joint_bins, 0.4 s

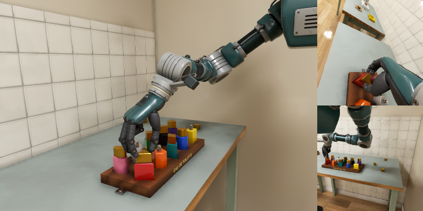R joints 53 -4 -87 88 31 -64 35, 393 294 104, 2 -2 -100, 52 85 -1, 33, tips 15 23 124, 24 71 126, 6 71 125, -9 41 57, -22 40 52. Torso joints 845. Base. Camera 84 750 316, 49 -85 -18, -87 -49 -3

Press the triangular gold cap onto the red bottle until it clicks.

133 128 126 130 132 127 131 105 128 128 128 128 125 128 128 126 128 128 128 131 128 128 131 127 128 128 128
